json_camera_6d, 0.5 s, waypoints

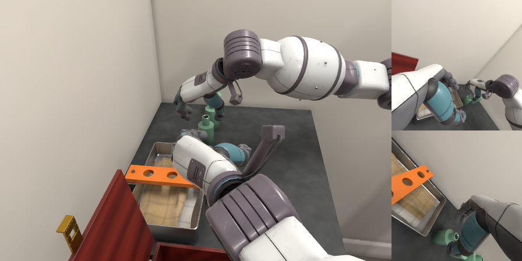R 19 -45 931, 14 53 84, -97 -9 23, 66, tips 21 15 153, 30 101 155, 6 101 155. L 45 28 608, 38 -14 92, 92 20 -35, 61, tips 21 -17 153, 30 -99 155, 6 -99 155. Base. Camera 622, -3 -82 -57
{"right": {"position": [0.019, -0.045, 0.931], "rotation": [-0.200, 0.844, -0.499, -0.969, -0.095, 0.228], "gripper": 0.066, "thumb": [0.021, 0.015, 0.153], "index": [0.030, 0.101, 0.155], "middle": [0.006, 0.101, 0.155]}, "left": {"position": [0.045, 0.028, 0.608], "rotation": [0.137, -0.969, -0.205, 0.916, 0.202, -0.346], "gripper": 0.061, "thumb": [0.021, -0.017, 0.153], "index": [0.030, -0.099, 0.155], "middle": [0.006, -0.099, 0.155]}, "base": [0.000, 0.000, 0.000]}

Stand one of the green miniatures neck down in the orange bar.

{"right": {"position": [0.025, -0.020, 0.971], "rotation": [-0.236, 0.848, -0.475, -0.960, -0.129, 0.247], "gripper": 0.066, "thumb": [0.021, 0.016, 0.153], "index": [0.030, 0.101, 0.155], "middle": [0.006, 0.100, 0.155]}, "left": {"position": [0.045, 0.027, 0.608], "rotation": [0.137, -0.969, -0.206, 0.916, 0.203, -0.346], "gripper": 0.061, "thumb": [0.021, -0.017, 0.153], "index": [0.030, -0.099, 0.155], "middle": [0.006, -0.099, 0.155]}, "base": [0.000, 0.000, 0.000]}
